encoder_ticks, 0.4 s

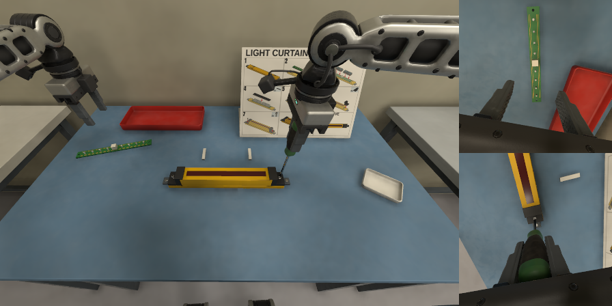R joints 103 45 -99 112 -82 87 158, 406 -167 177, 0 0 -100, 100 -4 0, 29. L joints 87 42 -81 52 84 -94 -83, 571 379 152, 0 0 -100, 100 -5 0, 63. Torso joints 460. Base. Head -2 49. Camera 118 -3 470, 66 -3 -75, -4 -100 0
3218,2563,919,3320,1115,3036,3846,29,3035,2527,1125,2640,3003,982,1103,63,460,0,0,2048,2021,2602

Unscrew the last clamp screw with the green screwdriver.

3208,2561,915,3316,1110,3030,3844,19,3035,2527,1125,2641,3003,982,1103,63,460,0,0,2048,2020,2602
